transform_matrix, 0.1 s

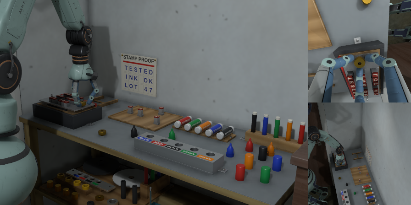R 338 142 87, 0 0 -100, -87 49 0, 33, tips 0 -24 146, 21 12 146, -21 12 147. Base. Camera -409 -1071 517, 65 70 -29, 74 -68 1
matrix: -0.494 -0.869 0.000 0.338 -0.869 0.494 0.002 0.142 -0.002 0.001 -1.000 0.087; gripper: 0.033; thumb: 0.000 -0.024 0.146; index: 0.021 0.012 0.146; middle: -0.021 0.012 0.147
base: 0.000 0.000 0.000

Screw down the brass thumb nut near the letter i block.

matrix: -0.011 -1.000 -0.001 0.338 -1.000 0.011 0.002 0.142 -0.002 0.001 -1.000 0.086; gripper: 0.025; thumb: 0.000 -0.020 0.146; index: 0.017 0.010 0.146; middle: -0.017 0.010 0.147
